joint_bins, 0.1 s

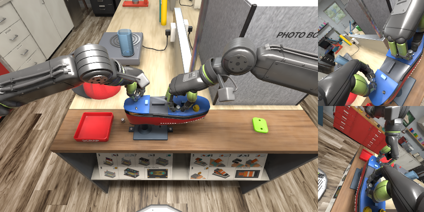R joints 89 47 -86 115 97 -55 -10, 416 -64 1006, 1 3 -100, 24 97 3, 11, tips 16 34 124, 24 61 125, 6 59 125, -9 41 58, -21 40 53. L joints 78 40 -73 120 56 -79 54, 467 74 1006, 2 -2 -100, -91 41 -3, 11, tips 16 -34 124, 24 -60 125, 6 -59 125, -10 -40 58, -21 -40 52. Torso joints 426. Base. Head 0 50. Camera 100 0 1391, 64 0 -77, 0 -100 0

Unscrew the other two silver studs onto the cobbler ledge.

116 117 146 110 144 100 87 0 128 128 128 128 128 128 128 128 128 128 128 128 128 128 128 131 114 125 126 119 97 165 0 128 128 128 128 128 128 128 128 128 128 128 128 128 128 128 126 128 128 128 128 128
